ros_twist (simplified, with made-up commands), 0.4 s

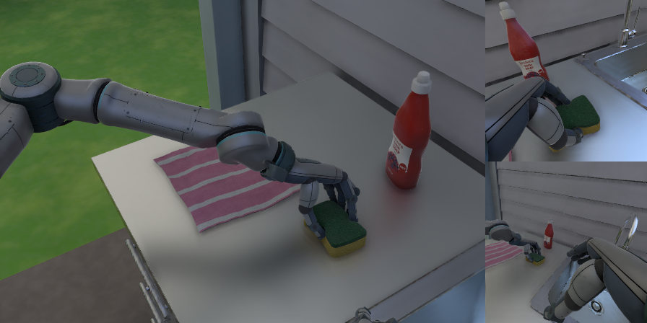R 496 -71 214, 2 57 -82, 88 37 29, 93, tips 15 -10 122, 21 103 119, 4 105 123, -13 105 119, -28 101 98. L 651 236 26, 18 -44 -88, -98 -20 -10, 48, tips 18 -13 123, 21 -75 123, 4 -78 123, -13 -73 120, -28 -72 108. Camera 390 -261 640, 16 74 -65, 97 -25 -5

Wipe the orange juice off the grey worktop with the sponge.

right_twist: {linear: {x: 0.000, y: 0.000, z: 0.000}, angular: {x: 0.00, y: 0.00, z: 0.00}}
right_gripper: {position: 0.093}
right_thumb: {thumb_x: 0.000, thumb_y: 0.000, thumb_z: 0.000}
right_index: {index_x: 0.000, index_y: 0.000, index_z: 0.000}
right_middle: {middle_x: 0.000, middle_y: 0.000, middle_z: 0.000}
right_ring: {ring_x: 0.000, ring_y: 0.000, ring_z: 0.000}
right_little: {little_x: 0.000, little_y: 0.000, little_z: 0.000}
left_twist: {linear: {x: -0.008, y: -0.083, z: 0.001}, angular: {x: 0.00, y: 0.00, z: 0.00}}
left_gripper: {position: 0.033}
left_thumb: {thumb_x: 0.000, thumb_y: 0.000, thumb_z: 0.000}
left_index: {index_x: 0.000, index_y: 0.000, index_z: 0.000}
left_middle: {middle_x: 0.000, middle_y: 0.000, middle_z: 0.000}
left_ring: {ring_x: 0.000, ring_y: 0.000, ring_z: 0.000}
left_little: {little_x: 0.000, little_y: 0.000, little_z: 0.000}
